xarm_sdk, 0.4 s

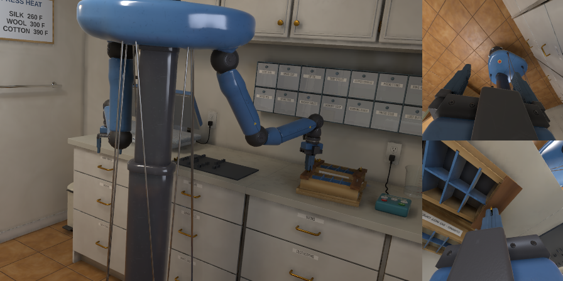R 353 -635 116, 1 0 -100, -47 88 0, 3. L 300 342 92, 0 0 -100, 26 -97 0, 94. Base. Camera -1497 -399 591, 97 13 -21, 15 -99 9
right.set_servo_cartesian([352.7, -635.0, 116.3, -179.9, 0.3, -152.1])
right.set_gripper_position(28)
left.set_servo_cartesian([300.2, 342.3, 91.6, 180.0, 0.1, 15.0])
left.set_gripper_position(850)
base.move(0.0, 0.0, 0.0)

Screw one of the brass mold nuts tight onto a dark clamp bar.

right.set_servo_cartesian([352.8, -635.1, 118.0, -180.0, 0.3, -173.0])
right.set_gripper_position(0)
left.set_servo_cartesian([299.9, 342.7, 91.5, 180.0, 0.1, 15.0])
